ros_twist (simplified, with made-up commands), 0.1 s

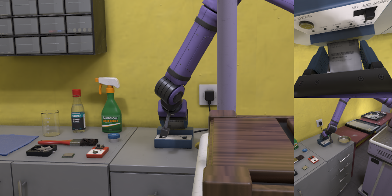R 796 400 82, 70 0 -71, -1 100 0, 69. Camera -556 252 413, 97 18 -18, 17 -98 -3

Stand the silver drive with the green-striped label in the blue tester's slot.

twist: {linear: {x: 0.004, y: -0.005, z: -0.002}, angular: {x: 0.04, y: 0.02, z: -0.01}}
gripper: {position: 0.086}
